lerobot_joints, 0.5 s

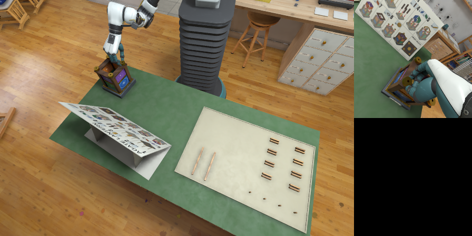R joints 19 33 114 24 -93 21, 493 -383 169, 0 -1 -100, 98 -19 0, 6, tips 20 35 123, 23 63 126, 5 48 120, -10 43 56, -22 42 51. Torso joints 352. Base. Camera 1091 93 823, -45 -14 -88, -23 97 -4
{"j1.pos": 19.5, "j2.pos": 33.3, "j3.pos": 114.2, "j4.pos": 24.1, "j5.pos": -93.2, "j6.pos": 20.8, "grip.pos": 6, "thumb_x.pos": 19.8, "thumb_y.pos": 34.5, "thumb_z.pos": 122.6, "index_x.pos": 23.1, "index_y.pos": 63.2, "index_z.pos": 126.0, "middle_x.pos": 5.2, "middle_y.pos": 48.0, "middle_z.pos": 119.5, "ring_x.pos": -9.9, "ring_y.pos": 42.8, "ring_z.pos": 55.6, "little_x.pos": -21.8, "little_y.pos": 41.7, "little_z.pos": 50.7, "t1.pos": 352.1, "forward.pos": 0.0, "left.pos": 0.0, "turn_left.pos": 0.0}

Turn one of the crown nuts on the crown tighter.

{"j1.pos": 19.6, "j2.pos": 33.1, "j3.pos": 114.3, "j4.pos": 23.8, "j5.pos": -93.5, "j6.pos": 20.9, "grip.pos": 0, "thumb_x.pos": 23.7, "thumb_y.pos": 61.8, "thumb_z.pos": 110.5, "index_x.pos": 20.4, "index_y.pos": 40.3, "index_z.pos": 115.9, "middle_x.pos": 5.2, "middle_y.pos": 45.6, "middle_z.pos": 118.1, "ring_x.pos": -10.1, "ring_y.pos": 42.3, "ring_z.pos": 55.8, "little_x.pos": -21.5, "little_y.pos": 41.7, "little_z.pos": 50.8, "t1.pos": 352.1, "forward.pos": 0.1, "left.pos": 0.0, "turn_left.pos": 0.0}
